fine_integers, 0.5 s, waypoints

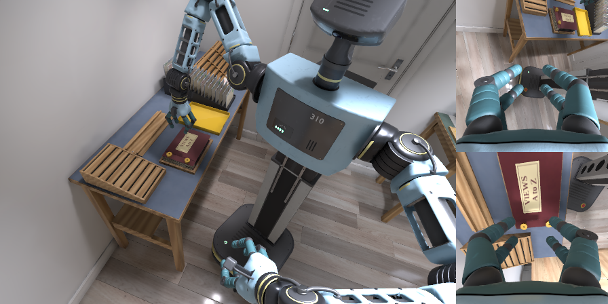R 165 -455 995, 0 0 -100, -29 96 0, 51, tips 19 -33 131, 19 34 131, -19 33 131, -19 -33 131. L 453 81 1112, -24 -63 -74, -90 -14 41, 31, tips 19 24 131, 19 -23 131, -19 -23 131, -19 23 131. Base. Camera 638 140 1667, -56 -39 -73, -66 74 11
16543,-45490,99479,4647,-31040,36,5069,1854,-3312,13078,1857,3377,13078,-1857,3267,13107,-1857,-3258,13104,45337,8097,111236,19460,-14407,2520,3072,1857,2355,13129,1857,-2338,13141,-1857,-2280,13124,-1857,2283,13135,0,0,0

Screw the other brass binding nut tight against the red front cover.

15735,-46754,101041,4640,-31027,-20,5087,1859,-3318,13075,1857,3344,13074,-1857,3252,13116,-1857,-3287,13106,45389,8054,111253,19464,-14495,2508,3185,1857,2345,13130,1857,-2406,13150,-1857,-2265,13128,-1857,2270,13139,-2,10,3
